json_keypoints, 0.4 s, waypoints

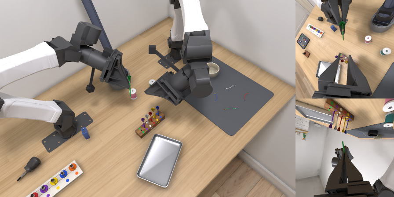R 175 -63 172, 76 50 -42, -64 68 -36, 3. L 236 -16 165, -38 -59 -72, -36 81 -47, 24. Camera 630 -301 761, -49 35 -80, 65 75 -8
{"right": {"points": [83.4, -122.6, 222.2, 182.0, -70.9, 176.1, 167.4, -55.4, 168.0]}, "left": {"points": [281.8, 54.7, 250.5, 228.3, 2.2, 154.2, 244.5, -33.6, 175.0]}}

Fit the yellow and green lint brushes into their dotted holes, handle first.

{"right": {"points": [94.1, -111.8, 196.4, 201.0, -87.3, 146.8, 193.3, -69.2, 143.2]}, "left": {"points": [285.4, 109.7, 248.8, 272.6, 61.2, 137.5, 276.7, 24.5, 161.8]}}
